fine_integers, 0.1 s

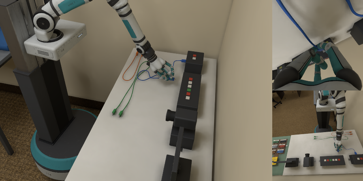R 704 218 52, 64 4 -77, 76 10 64, 49, tips 0 28 100, 9 -1 146, 20 28 147, -20 28 147, -8 -2 146. Base. Camera 978 -991 1012, -28 70 -66, 93 37 0
70417,21802,5162,17098,19226,6664,4887,0,2802,10024,942,-120,14640,2034,2797,14655,-2044,2803,14668,-779,-155,14644,0,0,0

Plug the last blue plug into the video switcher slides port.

72310,21896,4508,16903,19348,6722,4883,0,2752,10004,-879,-134,13504,1981,2783,14602,-2027,2779,14665,1035,109,13426,15,-3,-1
